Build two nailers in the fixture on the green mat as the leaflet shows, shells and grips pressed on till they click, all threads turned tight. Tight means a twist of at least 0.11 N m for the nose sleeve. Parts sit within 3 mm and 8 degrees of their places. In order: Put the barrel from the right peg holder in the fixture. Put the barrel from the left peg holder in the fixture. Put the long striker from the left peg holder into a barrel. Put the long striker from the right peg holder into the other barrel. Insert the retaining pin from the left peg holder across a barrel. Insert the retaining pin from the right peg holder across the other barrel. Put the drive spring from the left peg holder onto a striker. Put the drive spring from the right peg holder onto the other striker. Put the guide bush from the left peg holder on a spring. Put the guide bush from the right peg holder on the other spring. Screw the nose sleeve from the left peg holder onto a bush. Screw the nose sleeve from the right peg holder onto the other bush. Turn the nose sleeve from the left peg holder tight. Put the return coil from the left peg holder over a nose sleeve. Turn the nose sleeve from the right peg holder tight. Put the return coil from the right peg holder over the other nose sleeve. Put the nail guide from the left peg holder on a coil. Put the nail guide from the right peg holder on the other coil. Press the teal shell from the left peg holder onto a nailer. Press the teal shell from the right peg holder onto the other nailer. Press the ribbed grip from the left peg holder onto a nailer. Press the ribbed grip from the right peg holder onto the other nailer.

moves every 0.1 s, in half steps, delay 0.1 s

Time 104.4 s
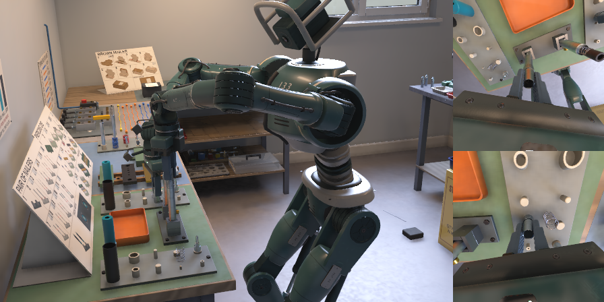C519 R436672637500600501462499592018e465581696 L455635580499600500544500590018e502563524

L500500500500608500500
L500500500500608500500e496514499
L500500500500608500500
L499500501500610500500
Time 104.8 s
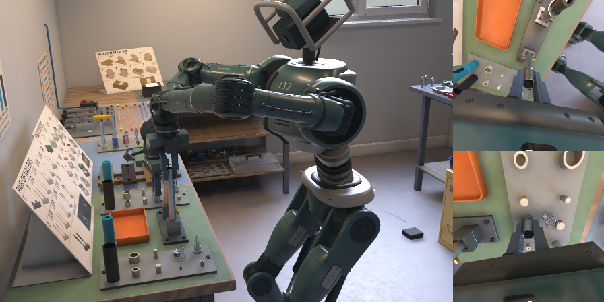C519 R436672637500600501462499592018e465581696 L455635579500600501595500531018e502566522

L499500501500610500500e496514499
L499500501500608500500
L500500503500608500500
L499500501500608500500e499512499
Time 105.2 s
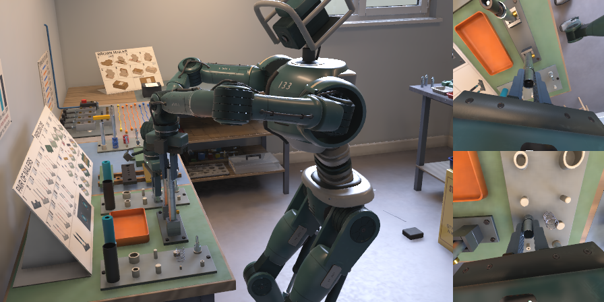C519 R436672637500600501462499592018e465581696 L455635580500600500588500452018e501569521

L499500501500608500500
L500500503500608500500e499510499
L499500501501610501500
L499500501501610501500e500508497
